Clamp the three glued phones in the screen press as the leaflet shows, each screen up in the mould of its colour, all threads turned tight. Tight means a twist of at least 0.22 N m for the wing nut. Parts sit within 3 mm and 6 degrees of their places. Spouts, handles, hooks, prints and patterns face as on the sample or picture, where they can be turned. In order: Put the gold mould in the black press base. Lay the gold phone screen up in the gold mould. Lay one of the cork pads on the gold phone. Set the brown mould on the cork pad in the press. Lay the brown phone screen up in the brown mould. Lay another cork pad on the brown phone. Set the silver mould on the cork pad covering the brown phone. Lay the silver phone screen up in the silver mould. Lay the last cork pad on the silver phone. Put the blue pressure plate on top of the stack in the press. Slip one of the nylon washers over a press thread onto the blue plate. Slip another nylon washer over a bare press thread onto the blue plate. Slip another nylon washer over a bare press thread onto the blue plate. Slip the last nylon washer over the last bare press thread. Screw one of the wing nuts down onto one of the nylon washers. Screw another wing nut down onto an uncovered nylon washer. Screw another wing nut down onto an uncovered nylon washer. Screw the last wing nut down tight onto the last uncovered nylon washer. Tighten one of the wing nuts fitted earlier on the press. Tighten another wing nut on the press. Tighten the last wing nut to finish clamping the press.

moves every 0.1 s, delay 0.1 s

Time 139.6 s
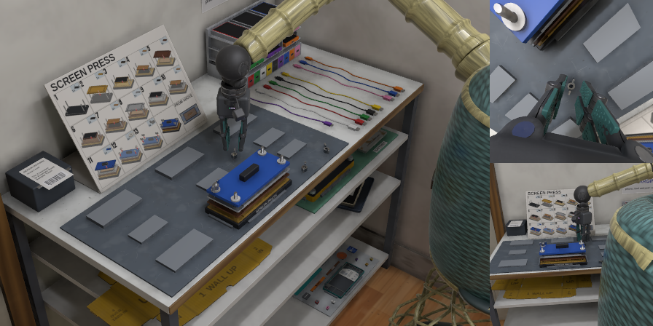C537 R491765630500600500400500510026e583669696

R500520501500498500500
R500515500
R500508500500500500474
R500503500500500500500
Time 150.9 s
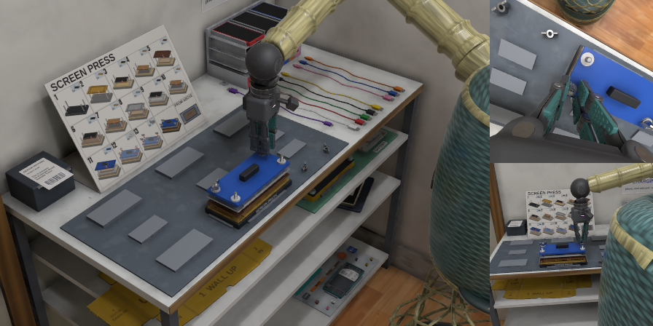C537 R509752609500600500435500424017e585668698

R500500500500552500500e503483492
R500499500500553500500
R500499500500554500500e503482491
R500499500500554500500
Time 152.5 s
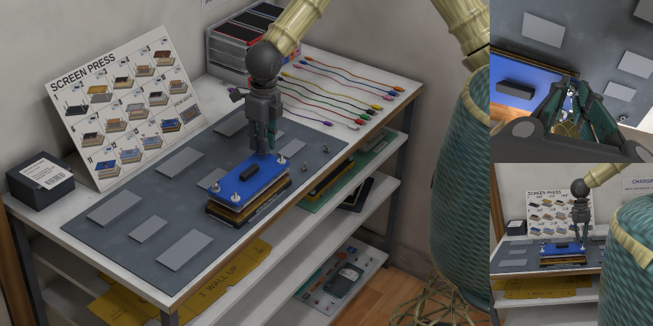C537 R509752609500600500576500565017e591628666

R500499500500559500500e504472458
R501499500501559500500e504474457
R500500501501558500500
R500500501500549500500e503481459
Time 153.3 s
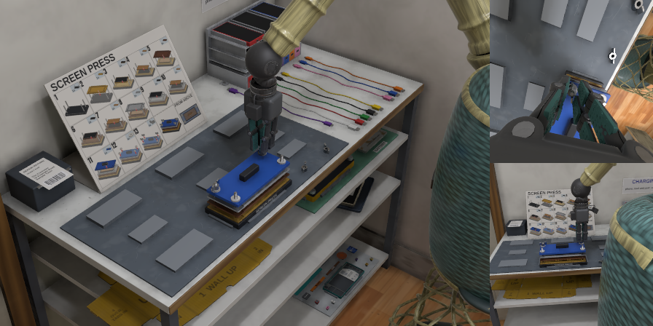C537 R509752609500600499579499439017e593613639

hold
R500500499500499500516
R500498499500489500500
R500496500500477500500e502507522
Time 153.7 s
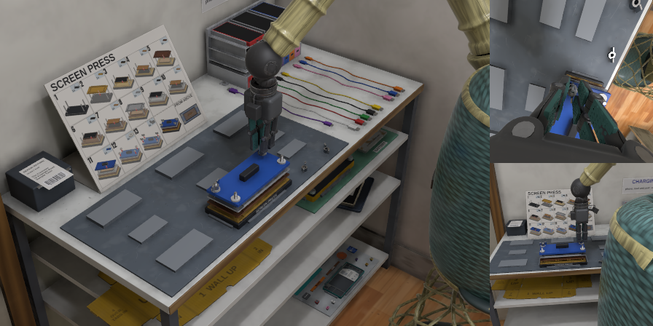C537 R509752609500600500581500441022e593613639

R500494500500462500500e502513537
R500493500500449499500e500519546
R500495500500444499500e498523546
R500499499500442500500e497526545
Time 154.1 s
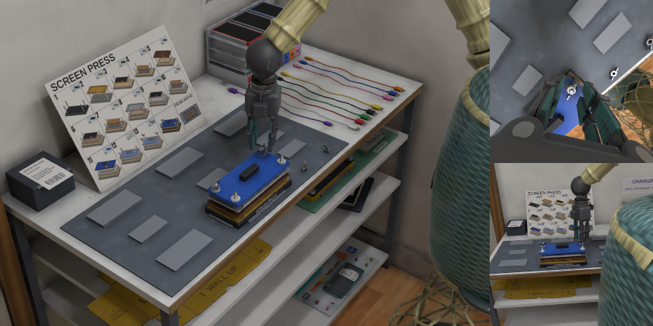C537 R509749609501600500600499501033e593621657

R500500499500441500500
R500500499500442499500e495529538
R500500499500443499500
R500501499499444500500e495529531
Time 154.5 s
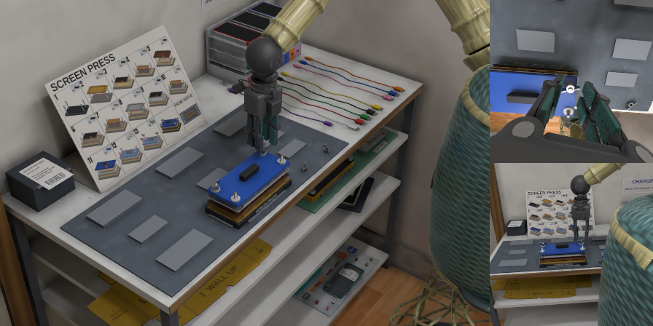C537 R509749609501600500562499578033e591633674

R501500499499444500500e495529529
R501500499500444500500e495528525
R500501499500445500500
R500501499500446500500e495525518
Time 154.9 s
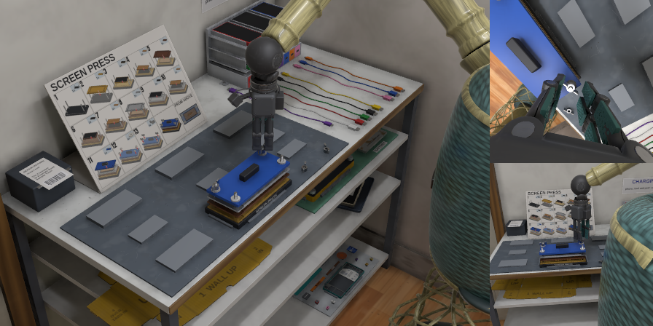C537 R509749609500600500482500598033e590645685

R500500499500446500500e495525517
R500500500500447500500e495524515
R500500499500447500500e495523514
R500500499500447500500
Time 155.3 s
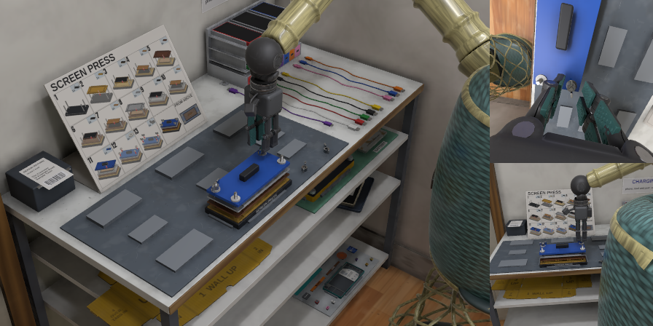C537 R509749609500600500415500553033e588656692

R500500499500447500500e496521511
R500500499500446500500
R500501500500447500500e496520509
R500500500500448500500e496520509
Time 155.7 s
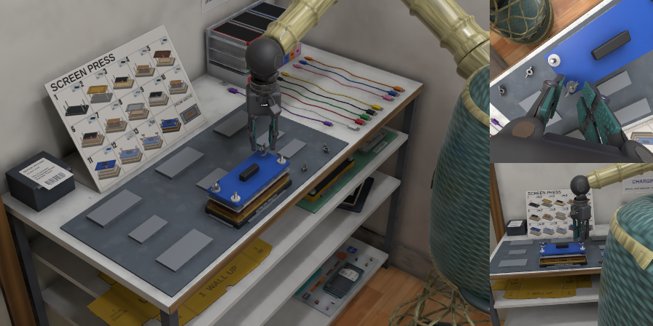C537 R509749609500600500403500475033e586664696

R500500499500448500500
R500500499500449500500e496517506
R500500499500449500500
R500500500500450500500e497517506
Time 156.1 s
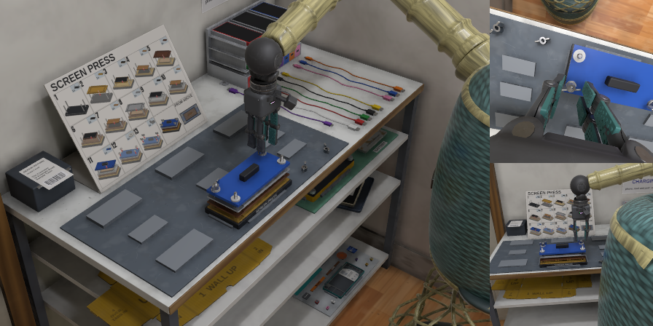C537 R509749609500600500450500414033e585672699

R500500500500450500500
R500500500500449500500e497515504
R500500499500449500500
R500501499500449500500e497516504
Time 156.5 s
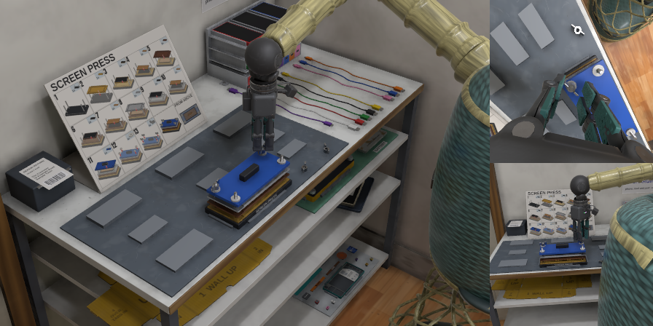C537 R509749609501600500525500403033e584678701

R500504499500465500500
R500509500500486500484
R500508500500512500500
R500504499500536500500e500494498
